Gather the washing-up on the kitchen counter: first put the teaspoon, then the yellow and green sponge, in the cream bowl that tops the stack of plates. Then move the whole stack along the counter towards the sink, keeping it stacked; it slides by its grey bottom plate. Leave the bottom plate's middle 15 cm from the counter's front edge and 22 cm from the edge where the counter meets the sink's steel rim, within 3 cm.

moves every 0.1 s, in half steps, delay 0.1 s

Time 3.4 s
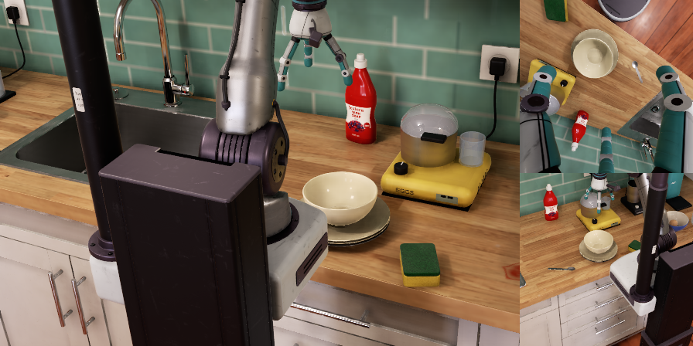C530 R515633573500600500411500546119t500431623i559534623m441534623e498562520

R502500498
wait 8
R498502498t500501500i499500500m501500500
R487518505502498500500t500512500i490494500m510494500
R475536514504494498500
R460560522506490499500t500510499i491495499m509495499
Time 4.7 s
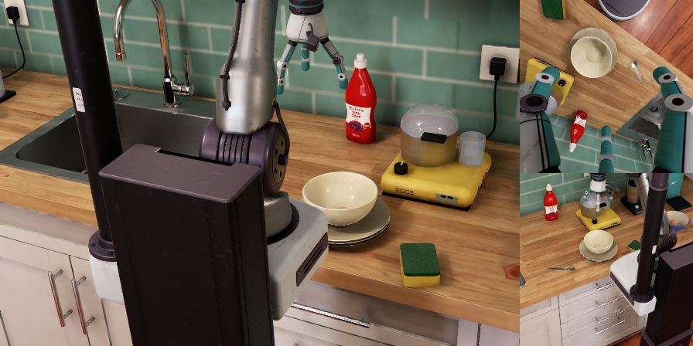C530 R513635574500600501410500544110t500438624i553531624m447531624e498563521

R447578529506488499500t500507499i491495499m509495499
R441586535508486499500t500506500i490494500m510494500
R438590536508486499500t500505500i489494499m511494499
R439592534508486499500t500505500i489494495m511494495
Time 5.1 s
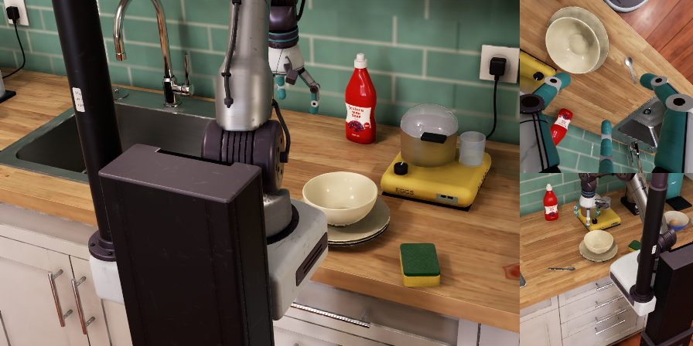C530 R500655583501600506406499534083t500449623i540523623m460523623e493569531

R437592534510486501500t500507500i489494492m511494492
R437592534510486501500t500508499i489494489m511494489
R439592532510488501500t500509496i491495492m509495492
R447594529508488501500t500509494i497498496m503498496
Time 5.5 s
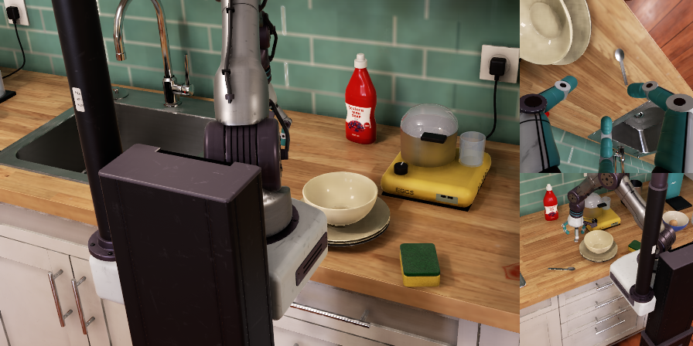C530 R486676591500599512403497525055t500458622i526515612m474515612e487580543

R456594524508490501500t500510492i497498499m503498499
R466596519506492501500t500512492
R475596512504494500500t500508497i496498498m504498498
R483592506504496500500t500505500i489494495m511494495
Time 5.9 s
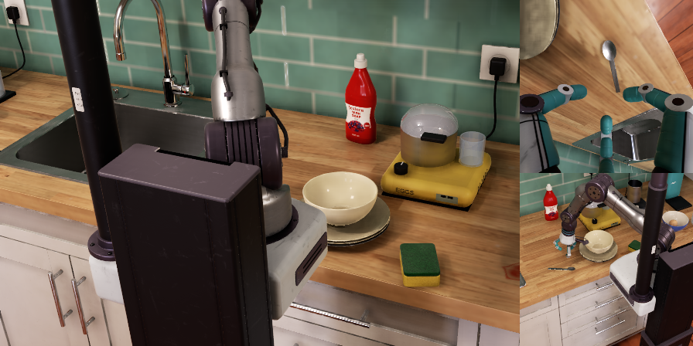C530 R478697596499599515402496518041t500472613i523513611m477513611e482595552

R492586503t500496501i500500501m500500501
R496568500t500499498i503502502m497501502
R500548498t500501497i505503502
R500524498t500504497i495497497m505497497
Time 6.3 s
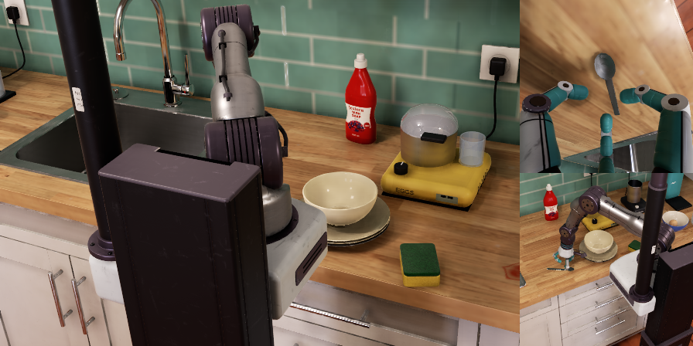C530 R476711597499599516402496518040t500471613i522513611m478512611e481606556

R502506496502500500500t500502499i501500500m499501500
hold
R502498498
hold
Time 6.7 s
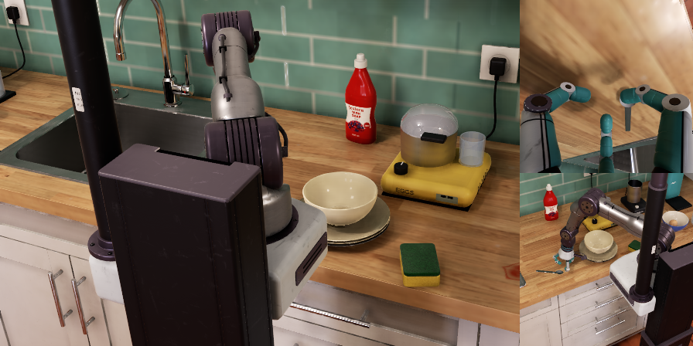C530 R477713596499599517402496517038t500473611i522513611m478513611e481609557

R500500500
R489500507502500500500
R474498518502498502500
R463498529504498502500
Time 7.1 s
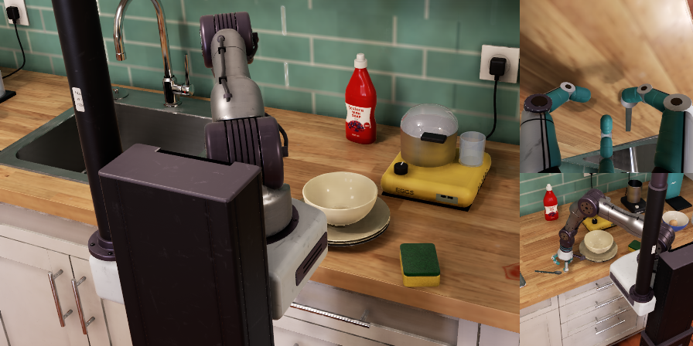C530 R475713598498599517402495517040t500473611i523513611m477513611e480609557

R459500532504498502500
R466500525504498502500
R474500518
R487500507
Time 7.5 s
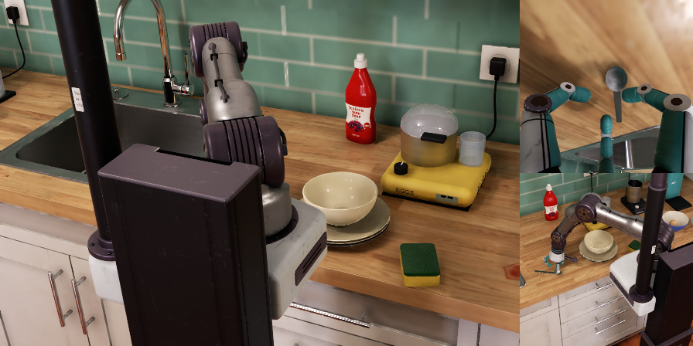C530 R466714604497598519401494516040t500473611i523513611m477513611e475613557

R498498500
hold
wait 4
R504496496
hold
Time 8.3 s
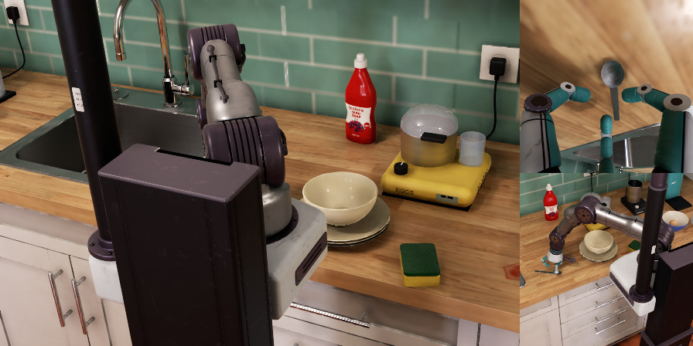C530 R465714605497598519401494516040t500473611i523513611m477513611e474614558

hold
hold
R500500498
R498502500
R496504502
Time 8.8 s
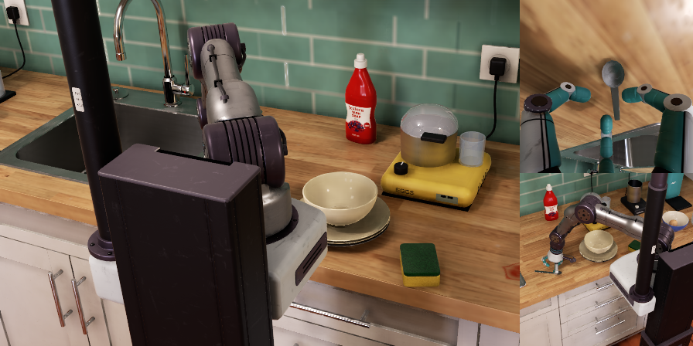C530 R465714605497598519401494516040t500473611i523513611m477513611e474614558

R494506501
R494506501502498500500
R496504502
R496504502
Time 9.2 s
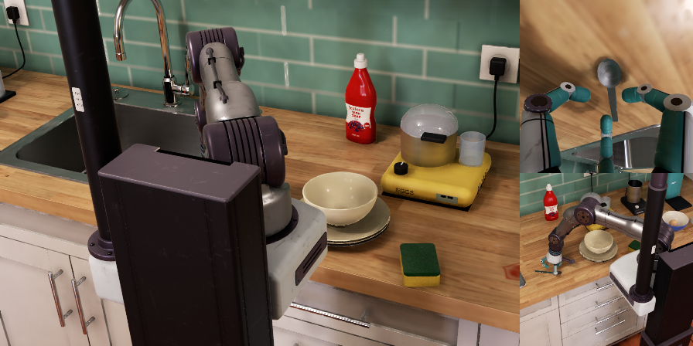C530 R464715606496598520401493515040t500473611i523513611m477513611e473616558

R496506502
R496506502
R494504501500498500500
R496506502
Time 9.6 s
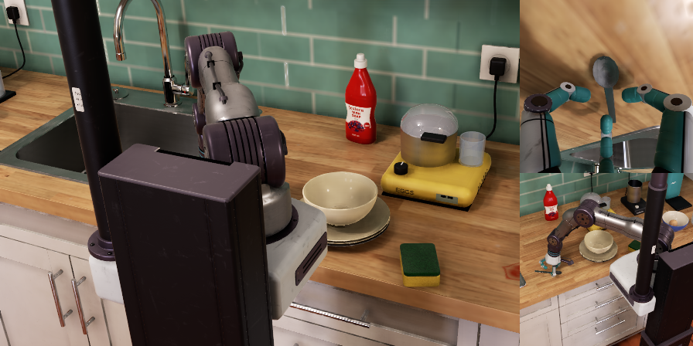C530 R462716607496598520401493515040t500473611i523513611m477513611e472619558

R500508500
R500508498
R502508496
R502510498
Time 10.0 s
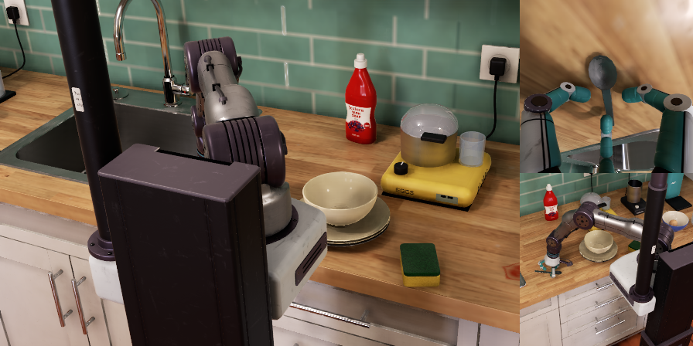C530 R462718607496598520401493514040t500473611i523513611m477513611e472621558

R502510498
R502498498
hold
hold
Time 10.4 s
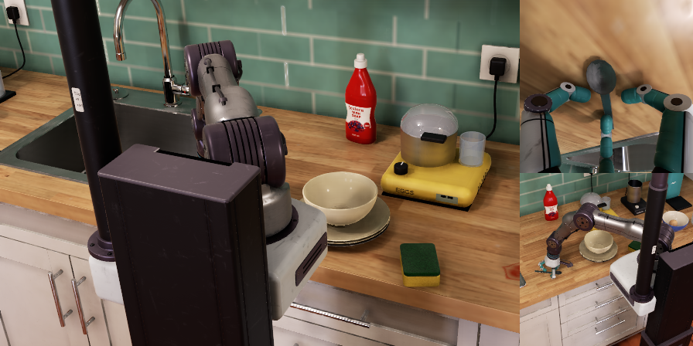C530 R462719607496598520401493514040t500473611i523513611m477513611e472621558

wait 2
Ri501501501
Rt500505500i497498501m504498500
Ri496498501
R502500498m504497500
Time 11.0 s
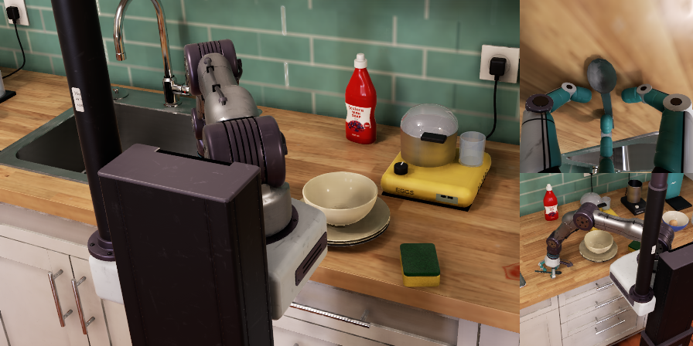C530 R462719607496598520401493514036t500476611i522512611m478513611e472621558

Rt500503500i496497500m504497500
R502502498i496497500m504497500
Rt500502500i496498500m504497500
Rt500503500i496498500m504497500
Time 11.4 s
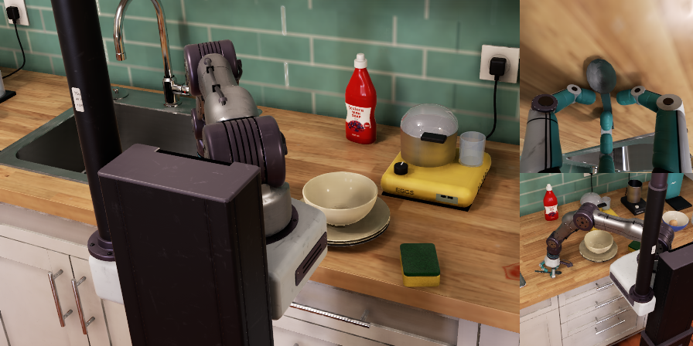C530 R462719607496598520401493514026t500479611i517510611m483510611e472622558

Rt500504500i496498501m504497500
Rt500504500i496498501m504497500
R502502498t500504500i496498501m504497500
Rt500504500i496498500m505497500
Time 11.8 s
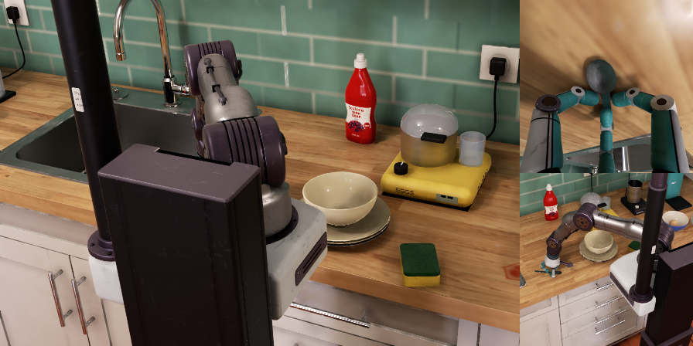C530 R462720607496598520401493514015t500484611i511507611m489507611e472622558

Rt500504500i496498501m505497500
Rt500504500i496498500m504497500
Rt500499500i501500500m504497500
Rt500499499m505497500
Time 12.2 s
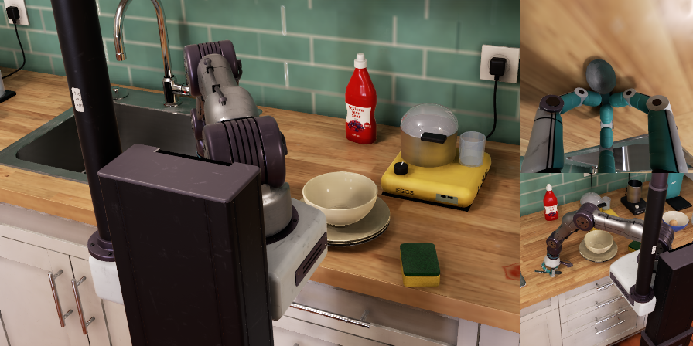C530 R462719607496598520401493514009t500486612i510506612m493504611e472622558

Rt500503498i497498498m501499499
Rt500505497i494496496m503498497
Rt500506497i493496496m503498497
hold
Rm501499499
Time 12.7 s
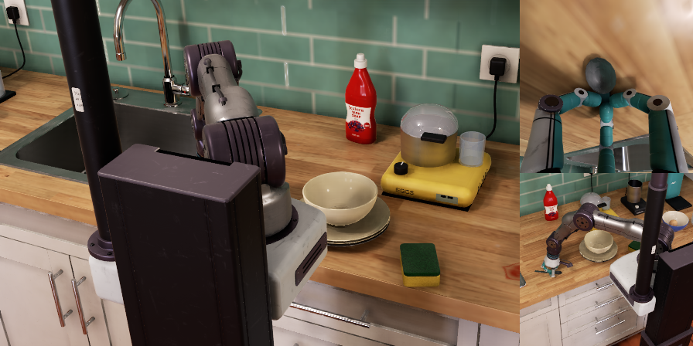C530 R461720607496598520401493514006t500486611i510506611m498501609e472622558

hold
hold
R504494496
R504484496
R502468498
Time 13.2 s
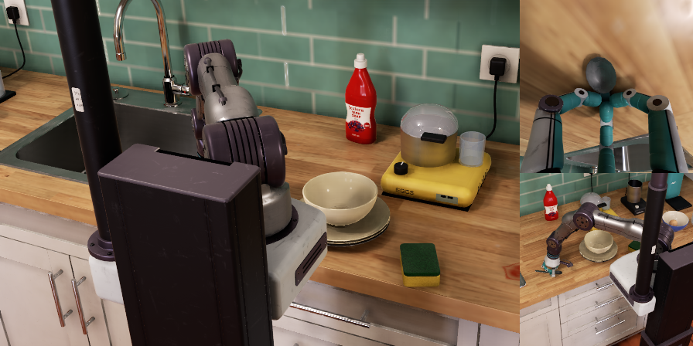C530 R462719607496598520401493514005t500486612i510506611m499501608e472621558

R502452498
R502426498
R502406498
R511396495500504500500
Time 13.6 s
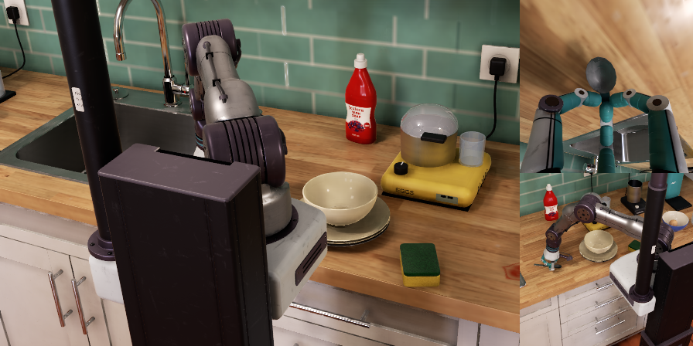C530 R462706607496598520401493514005t500486612i510506612m499501608e473612557

R523396492502508502500
R548412482504518502500
R573432473506526505500
R593460467508534505500
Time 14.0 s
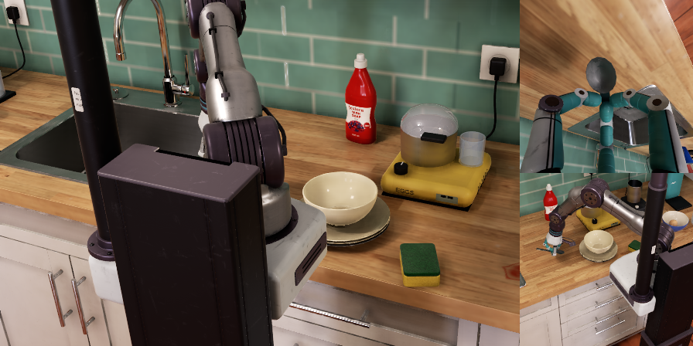C530 R471684604497597524404491526005t500486612i510506612m499501608e479590549

R604484463508538505500
R608496462510538505500
R610500460510540503500
R612500460510540503500
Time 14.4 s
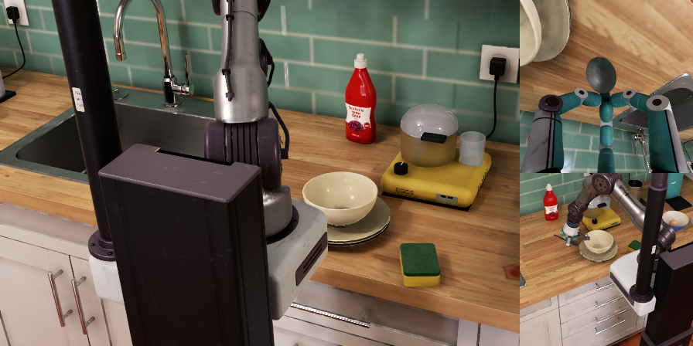C530 R493682596502595531416485551005t500486612i510506612m499501608e490582545

R612498460510538503500
R612500460510538501500
R610502460510540501500
R606512462512538499500
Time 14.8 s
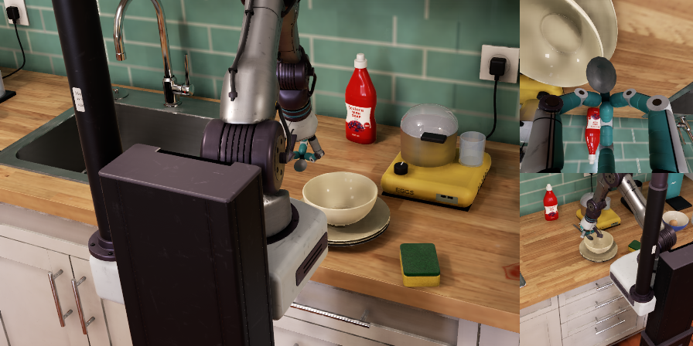C530 R513682589509593536431480570005t500486612i510506612m499501608e499580542

R594522465512532499500
R563532476512520497500
R533536487510510497500
R515524491
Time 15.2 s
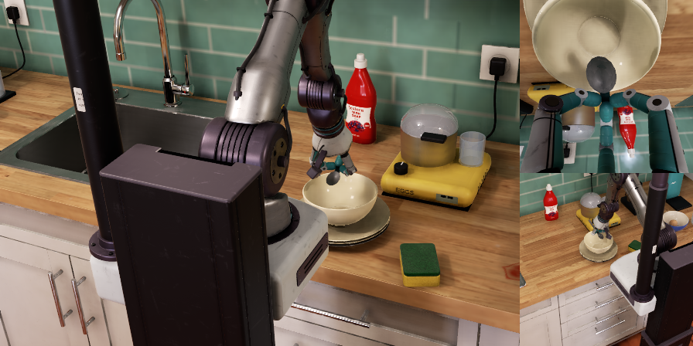C530 R529689584518589542446473580005t500486612i510506612m499501608e511585542

hold
hold
hold
hold
hold
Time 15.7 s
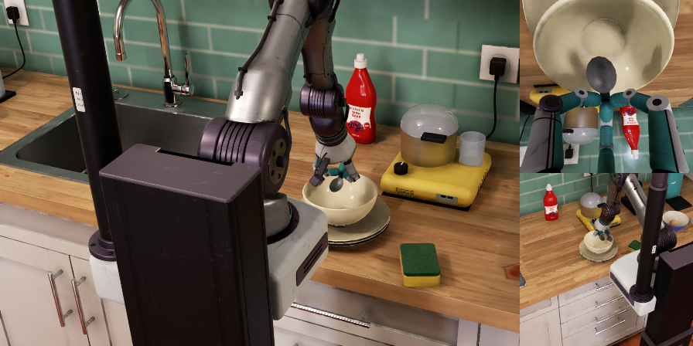C530 R529690584518589542447473580005t500486612i510506612m499501608e512586542

R502520498504500498500
R502544498508500497500
R500554500508500497500
R500552500508500497500
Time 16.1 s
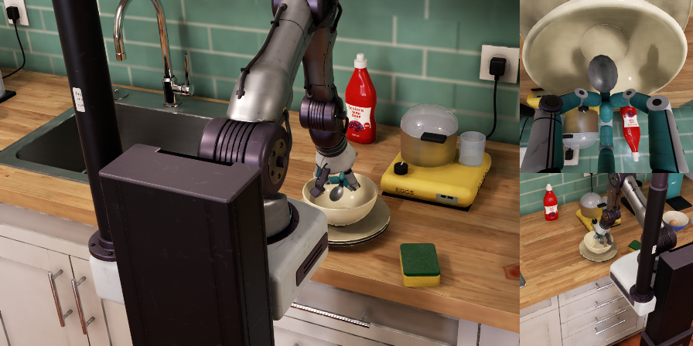C530 R529698584520587546446470579004t500486612i510506612m499501608e513593546

R500540498
R500526496
R501512494
R502502496
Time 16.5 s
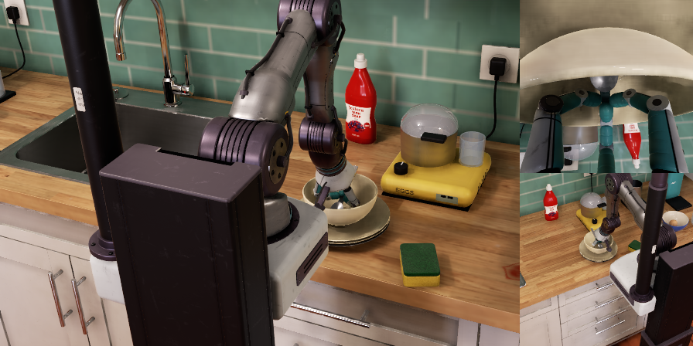C530 R529704584521585548446469578005t500486612i510506612m499501608e514599549

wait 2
R500498498502500500500t500504498i494497497
Rt500501499i498499499
Rt500499500i501501500m499501500
Rt500497500i503502500m497502500
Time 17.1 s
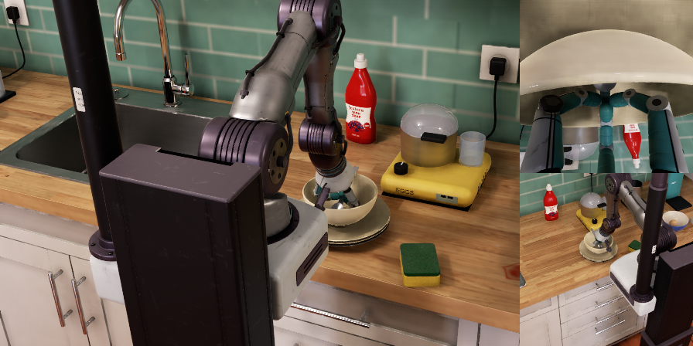C530 R529704585521585548446469578005t500486612i510506612m499501608e514600549

R502500496t500494500i505503500m495503500
Ri507504500m487507502
Rm488507503
Rm490506503
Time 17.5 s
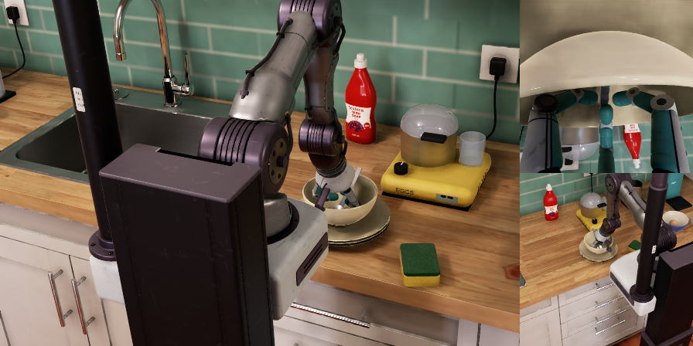C530 R529704584521585548446469578015t500481612i514508612m493504608e514600549

hold
hold
hold
hold
R501468494494500503500t500495499i504502499m495503500
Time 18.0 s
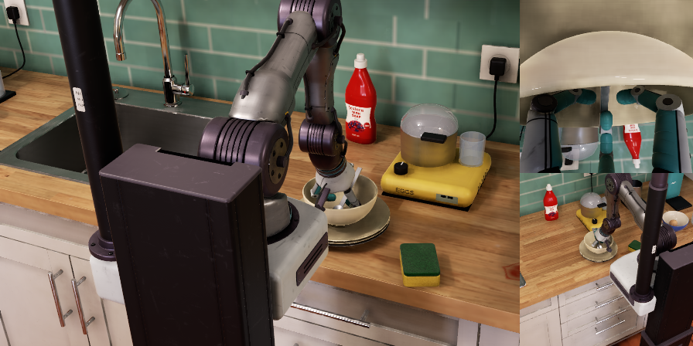C530 R529704584521585548446469578026t500480612i517510612m484509611e514600549

R499436490487500507500t500488502i514508505m485509506
R504414478481504508500t500482509i524514512m475514512
R513410465477508512500t500470512i527516511m473516511
R536436441475520514500t500475508
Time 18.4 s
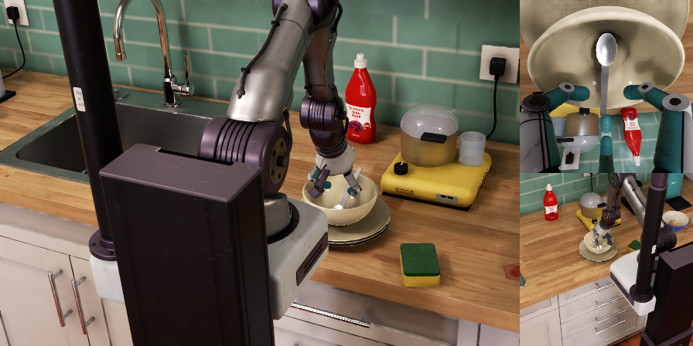C530 R529693582518590541448474581053t500469615i530517618m471517618e512588543

R558470417476530516500m490506501
R571492406476536516500
R575502403478538516500
R578506401480538516500t500499500
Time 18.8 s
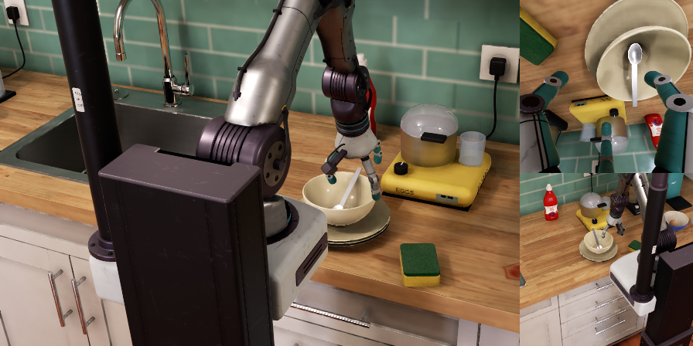C530 R541685564513597519471486595098t500444623i548528624m451528623e520579531

R576508401482538516500
R571522406484536517500
R562540417487530515500
R544562442491522511500
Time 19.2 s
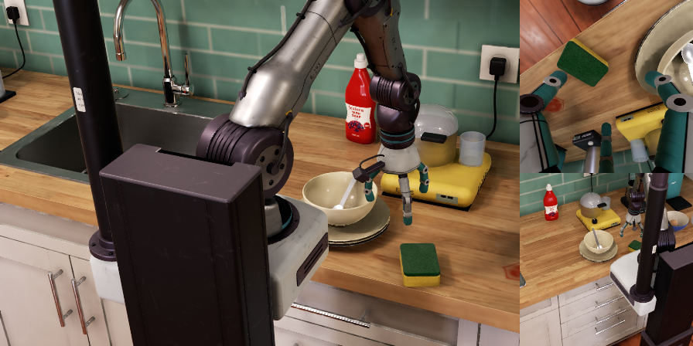C530 R554687546506600505496495600099t500443623i548528624m451528623e530581524

R523576466495514508500
R509568485
R503548494
R498524498
